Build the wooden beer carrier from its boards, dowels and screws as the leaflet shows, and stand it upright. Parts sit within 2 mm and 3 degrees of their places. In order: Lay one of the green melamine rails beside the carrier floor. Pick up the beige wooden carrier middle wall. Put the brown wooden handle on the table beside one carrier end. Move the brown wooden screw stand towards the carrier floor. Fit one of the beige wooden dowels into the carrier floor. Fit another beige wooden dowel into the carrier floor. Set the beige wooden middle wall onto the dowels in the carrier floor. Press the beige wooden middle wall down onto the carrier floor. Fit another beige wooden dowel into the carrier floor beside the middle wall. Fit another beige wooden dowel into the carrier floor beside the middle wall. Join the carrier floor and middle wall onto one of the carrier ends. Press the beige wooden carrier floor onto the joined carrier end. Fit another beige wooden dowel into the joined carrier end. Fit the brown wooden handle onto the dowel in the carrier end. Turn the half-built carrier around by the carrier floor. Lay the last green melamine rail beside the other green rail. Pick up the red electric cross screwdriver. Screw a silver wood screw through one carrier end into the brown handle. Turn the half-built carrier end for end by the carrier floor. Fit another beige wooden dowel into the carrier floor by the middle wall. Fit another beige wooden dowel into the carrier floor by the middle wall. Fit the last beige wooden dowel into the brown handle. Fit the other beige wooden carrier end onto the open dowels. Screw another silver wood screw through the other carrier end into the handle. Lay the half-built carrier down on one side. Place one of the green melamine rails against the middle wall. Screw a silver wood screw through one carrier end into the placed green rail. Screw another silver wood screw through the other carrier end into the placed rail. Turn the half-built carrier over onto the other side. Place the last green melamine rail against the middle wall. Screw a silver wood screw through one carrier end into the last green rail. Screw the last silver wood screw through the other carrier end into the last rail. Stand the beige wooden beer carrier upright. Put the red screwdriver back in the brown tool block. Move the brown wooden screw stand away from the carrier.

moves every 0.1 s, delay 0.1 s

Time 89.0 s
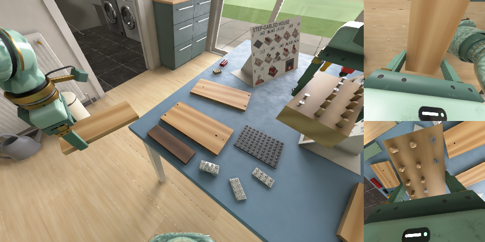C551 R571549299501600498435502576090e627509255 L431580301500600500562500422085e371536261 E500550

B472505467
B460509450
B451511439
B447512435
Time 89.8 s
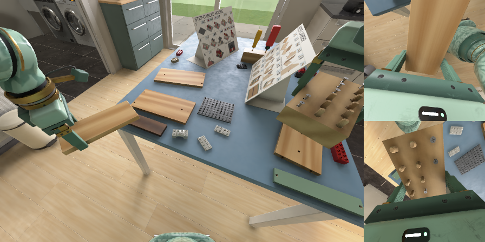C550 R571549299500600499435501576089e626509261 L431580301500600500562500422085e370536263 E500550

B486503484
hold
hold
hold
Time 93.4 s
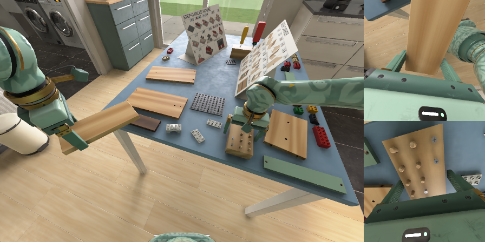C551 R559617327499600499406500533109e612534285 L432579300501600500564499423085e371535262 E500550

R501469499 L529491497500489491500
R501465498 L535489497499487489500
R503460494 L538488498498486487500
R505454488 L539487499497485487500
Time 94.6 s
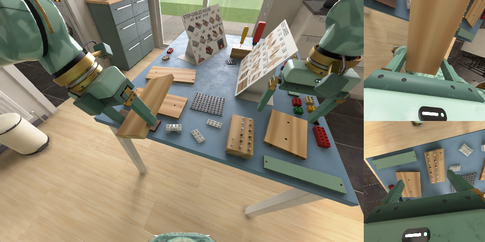C551 R569563307499600501406499533109e626512261 L479564300548588500585453476085e385531281 E500550

R508464480 L539481501493488487500
R506473485499500499500 L537481503493488488500
R504485492 L531484502493490490500
R502494497 L523487502495493492500
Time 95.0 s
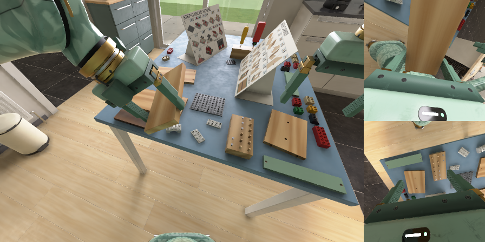C551 R571551301500600501406500533109e627509256 L494556301561579499579439495085e392530287 E500550

R500499499 L512493501498496495500
L504497500
hold
L500499500500500500500
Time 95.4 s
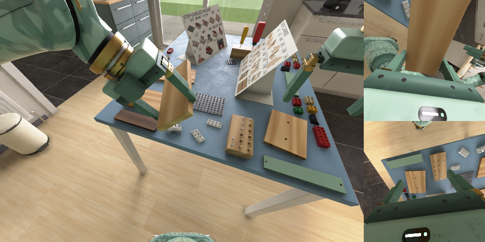C551 R571551301500600500406500533109e627509256 L498555301564577500577436499085e394530288 E500550

hold
R498499500500499501460
R490497503500498505460 L499499499
R480495506500497509460
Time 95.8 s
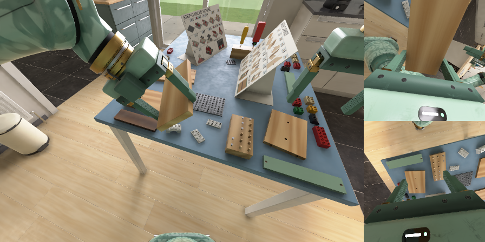C551 R571551301499600500405499532076e627509256 L498555301564577500577436500085e394530288 E500550

R470493509501495513476
R463491512501494517500
R460490513502493518500
R460490513502493519500e495505513
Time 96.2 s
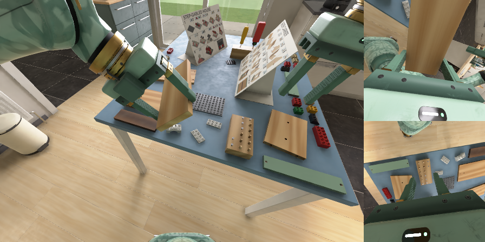C551 R555547306476597500406477524045e624510262 L497555301564577500577436500085e394530288 E500550

R459489512503493519500e494504513
R459489512503494519500e494505513
R460489512504494519500
R460488513504494520500
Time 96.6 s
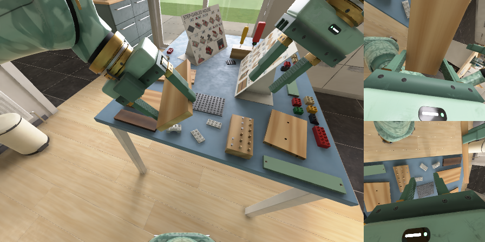C551 R538543311451587500413452514045e621512268 L497555301564577500577436500085e394530288 E500550

R460488513505494520500
R460489513505494519500
R458492512505495518500
R458497510505496516500
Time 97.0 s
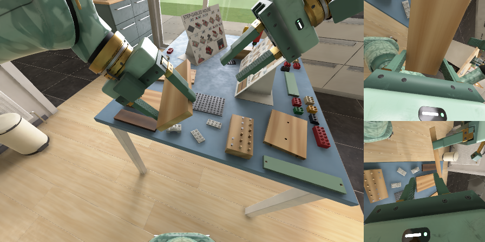C551 R524539316433574500426433504045e618515274 L497555301564577500577436500085e394530288 E500550

R464506506503498511500
R473512502
R485510500501500502500
hold
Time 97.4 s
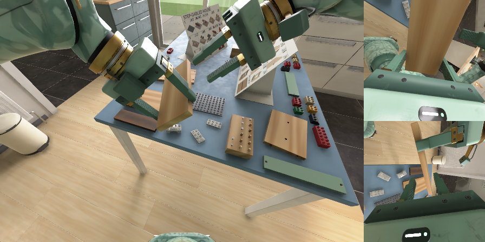C551 R510542319424565500435424500045e613520281 L497555301564577500577436500085e394530288 E500550

hold
hold
R490505498499500500500
R481511498
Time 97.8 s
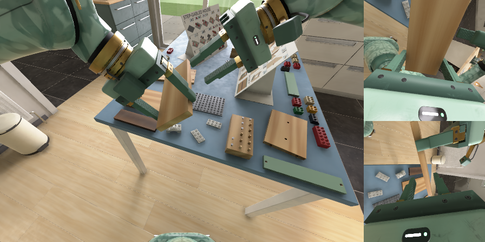C551 R508543319423564500436423500045e612521282 L497555301564577500577436500085e393530288 E500550

R479513498499500500500e488499510
R482512499
R485512499
R485512499
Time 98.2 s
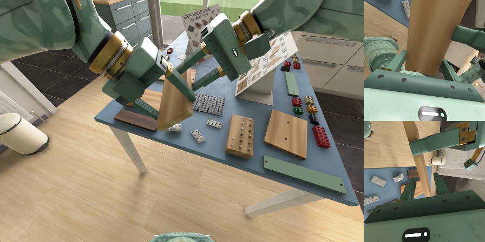C551 R501548318424564499436424501045e608521286 L497555301564577500577436500085e394530288 E500550

R485512499
R485512500
R486512500
R487510499
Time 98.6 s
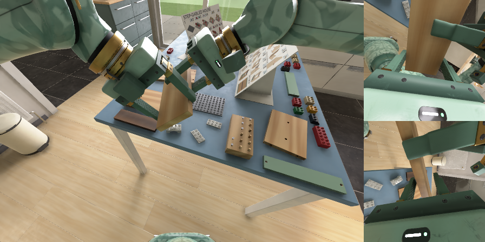C551 R495553318424564499436424501045e604522289 L497555301564577500577436500085e394530288 E500550

R492506499
R497502499
hold
hold
R500499499500500500460
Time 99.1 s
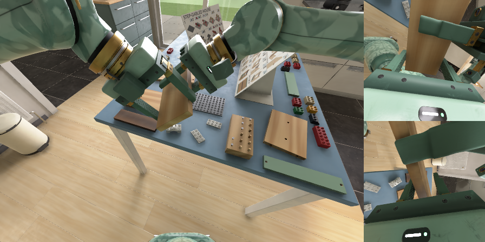C551 R492556318423564500436423501045e601523291 L497555301564577500577436500085e394530288 E500550

R500499499500500500460
R500499499500500501460
R500499499500500501485
hold
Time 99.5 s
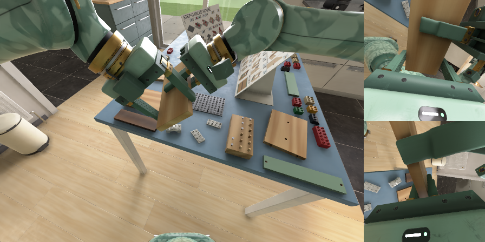C551 R492556318423564499436423501015e602523291 L497555301564577500577436500085e394530288 E500550

hold
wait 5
L500500499500500500522
hold
hold
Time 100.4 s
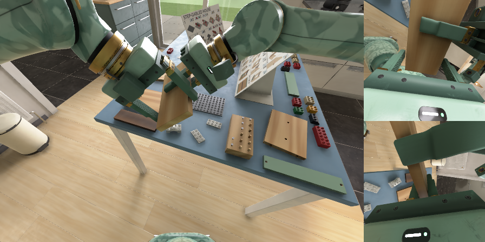C551 R492556318423564500436423501015e602523291 L497555301564577499577436500107e394530288 E500550

hold
L496494500
L488485499
L475483499500500502500
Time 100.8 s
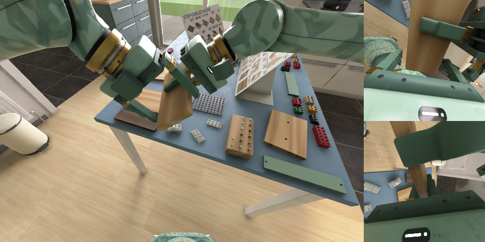C551 R492556318423564499436423501015e601523291 L495552301564577500577436500107e392529287 E500550

L462489499500500507500
L454503500500500512500
L449518500500500516500
L446528500500500518500
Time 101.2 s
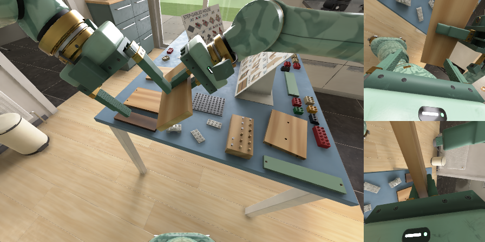C551 R492556318423564500436423501015e602523291 L480551301555584500584445500107e386526281 E500550

L445531500500500519500
L445531500500500520500
L445531499500500520500
L445530499500500520500
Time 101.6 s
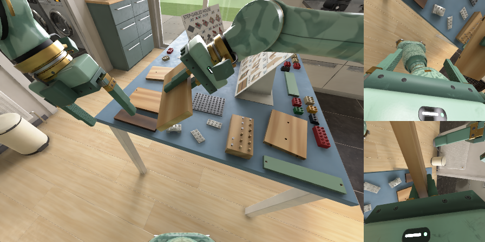C551 R492556318423564499436423501015e602523291 L457564301531595500595469499107e378527272 E500550

L445530500500499520500
L451526500500499518500
L461521499500500515500
L474513499500500510500
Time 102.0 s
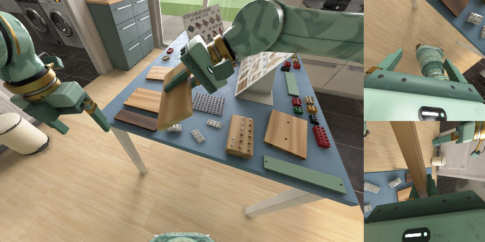C551 R492556318423564500436423501015e602523291 L434577301504600500600496500107e372531263 E500550

L488506499500500505500
hold
L500500500
hold
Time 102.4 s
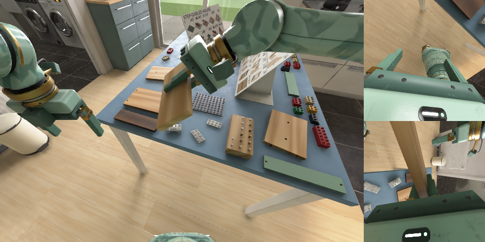C551 R492556318423564500436423501015e601523291 L431578301500600500600500500107e371531262 E500550

B499498499
B498492496
B497484491
B496476486
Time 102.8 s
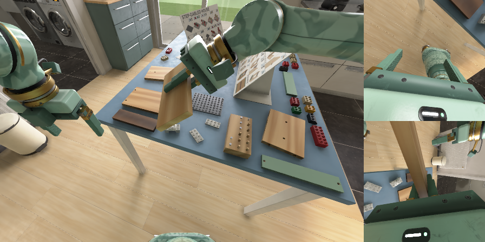C551 R492556318423564499436423501015e601523291 L432578301500600500600500500107e371531262 E500550

B494468481
B493460477
B491453473
B490448470
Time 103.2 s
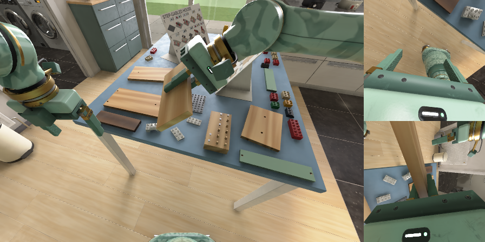C551 R492556318423564499436423501015e602523291 L431578301500600500600500500107e372531262 E500550

B489444468
B488441466
B487439465
B488439465
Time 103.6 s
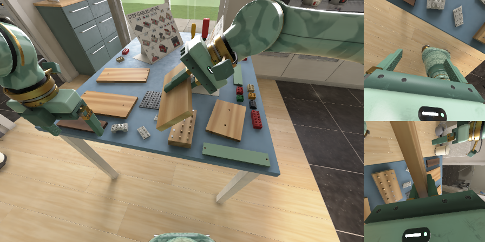C551 R492556318423564499436423501015e597523293 L431578301500600500600500500107e367531261 E500550

B488439465
B488442466
B489445468
B490450471
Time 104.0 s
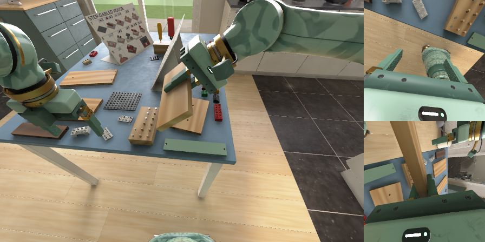C551 R492556318423564500436423501015e601523291 L431578301500600500600500500107e371531262 E500550

B491455474
B493462478
B495469482
B496477487
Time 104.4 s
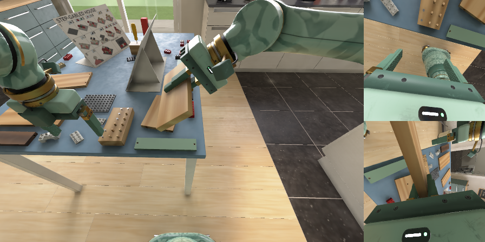C551 R492556318423564500436423501015e599523292 L431578301500600500600500500107e369531262 E500550

B497486492
hold
hold
hold
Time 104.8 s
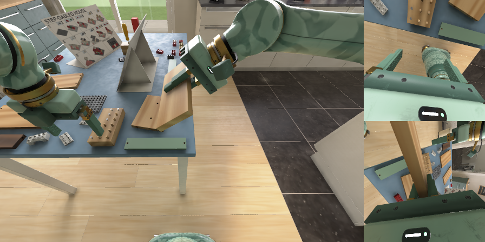C551 R492556318423564500436423501015e601523291 L431578301500600500600500500107e371531262 E500550

hold
hold
hold
L499500501500501500460
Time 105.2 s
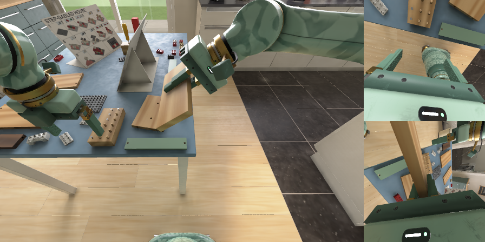C551 R492556318423564500436423501015e602523291 L431578301500600500600500500107e371531262 E500550

L499504506500504500460
L499508513500508500460
L498512520500512500460
L497514525500515500460
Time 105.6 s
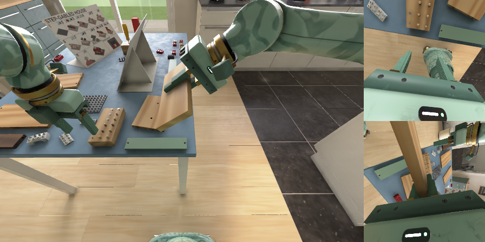C551 R492556318423564500436423501015e602523291 L431581305500600500600500492049e372532264 E500550

L497516527500517500489
L497519527500517500500
L497527521501513500500
L498535514501508500500
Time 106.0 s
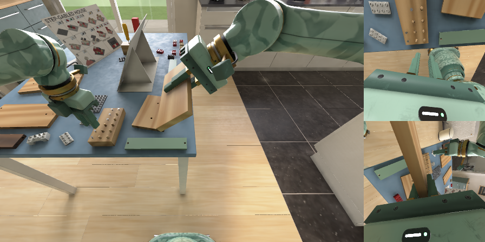C551 R492556318423564500436423501015e601523291 L430589316500600499595500469022e375537269 E500550

L499534506501504500500
L500526502
L500514500
L500504499
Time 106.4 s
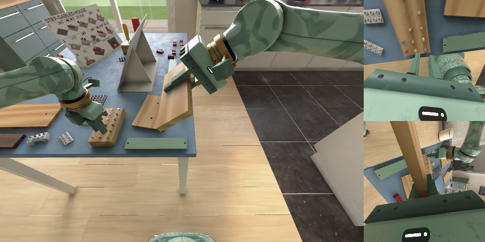C551 R492556318423564500436423501015e602523291 L429602319500600500593500464022e376544270 E500550

L500500499
hold
L500501500
L501511501499501500500
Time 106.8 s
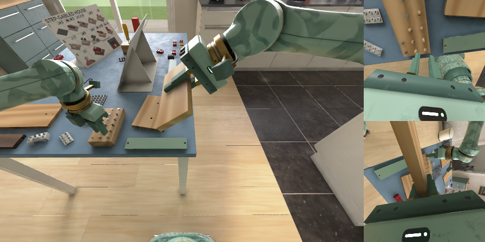C551 R492556318423564500436423501015e602523291 L429602319500600500593500464022e376544270 E500550

L502521502
L502524501
L501520500
L500511499
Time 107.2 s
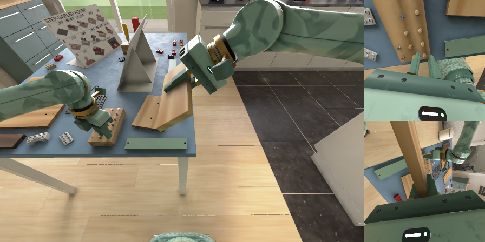C551 R492556318423564499436423501015e602523291 L430611320500600499593499463022e377548271 E500550

hold
hold
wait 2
L500499500500500500478
hold
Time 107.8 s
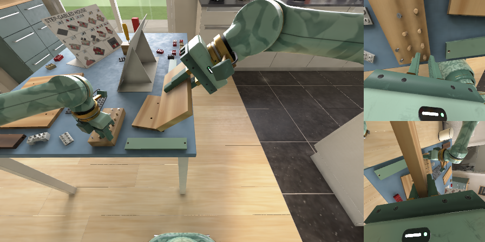C551 R492556318423564500436423501015e602523291 L430612320500600499593499463019e377549271 E500550

hold
L500500499
hold
hold
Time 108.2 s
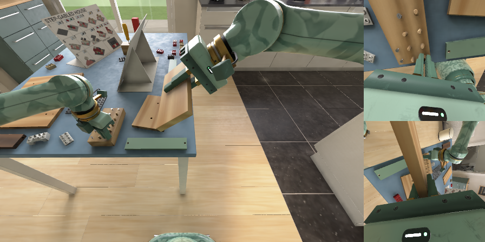C551 R492556318423564500436423501015e602523291 L430612320500600499593499463006e377549271 E500550

hold
L500489499
L502478500500501500500
L509472506500504500500
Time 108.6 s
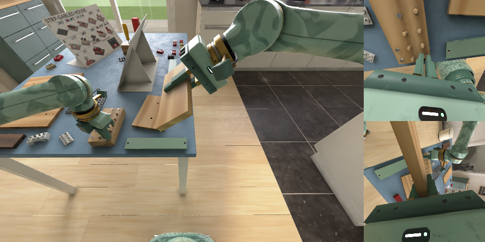C551 R492556318423564499436423501015e602523291 L430611320500600499593499463006e377548271 E500550

L518475514500508500500
L528485523500512500500
L535495529500515500500
L538501532501516500500
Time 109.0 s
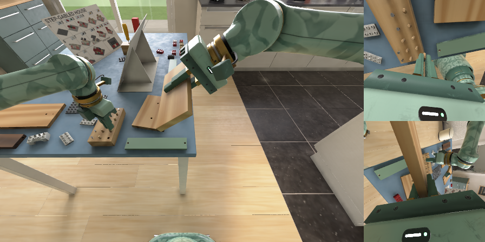C551 R492556318423564500436423501015e602523291 L438601327500600499587499451006e386545282 E500550

L539502532502516500500
L539501532502516500500
L538502531502516500500
L535507529501515500500
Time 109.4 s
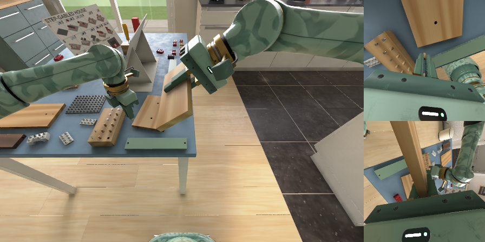C551 R492556318423564500436423501015e601523291 L452602339500600499575499434006e398547292 E500550

L530513525501513500500
L519519516502508500500
L508522506502504500500
L501515501
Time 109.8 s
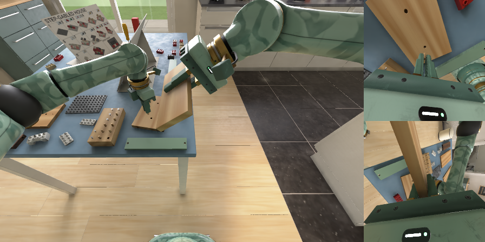C551 R492556318423564500436423501015e601523291 L465607349500600499562500422006e413551298 E500550

hold
hold
hold
L500502499499500501500
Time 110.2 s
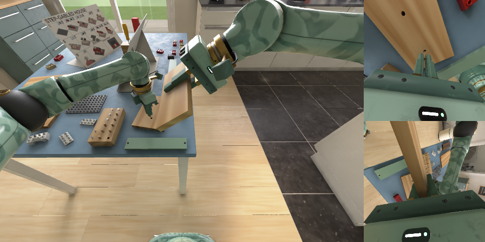C551 R492556318423564500436423501015e601523291 L465611349500600501561500421006e414553298 E500550

L501504500498500502500
L502504500498500503500
L502504500
L501504500499500501500
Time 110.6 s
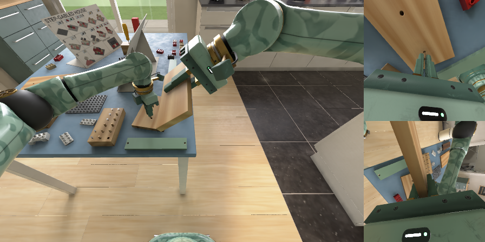C551 R492556318423564500436423501015e601523291 L466613350497600498561500421006e416553299 E500550

L500504500
L500504499
L500504499
hold
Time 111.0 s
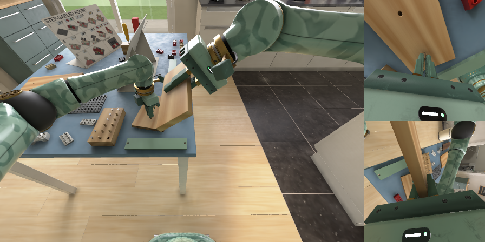C551 R492556318423564500436423501015e601523291 L466614350497600497561500421006e418554299 E500550

hold
hold
L500504499
L500507499
L500509499
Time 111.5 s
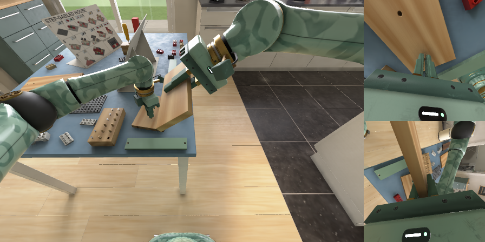C551 R492556318423564500436423501015e601523291 L466615350497600498561500421006e418555299 E500550

L500510499
L500511499
L500512499
hold
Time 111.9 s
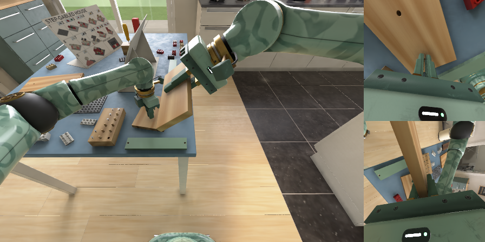C550 R492556318423564500436423501015e601523292 L466616350497600498561500421006e418556300 E500550

L500510499
L500506499
L500502499
L500501499
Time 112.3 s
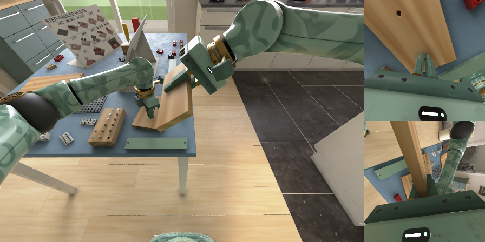C551 R492556318423564500436423501015e601523291 L466616350497600498561500421006e418556299 E500550

hold
hold
hold
L500501499500500500516
hold
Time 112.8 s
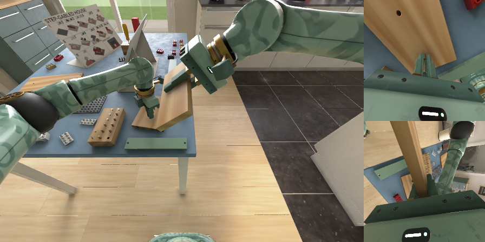C551 R492556318423564500436423501015e602523291 L466616350497600498561500421006e418555299 E500550

hold
hold
L500497500
L500488500
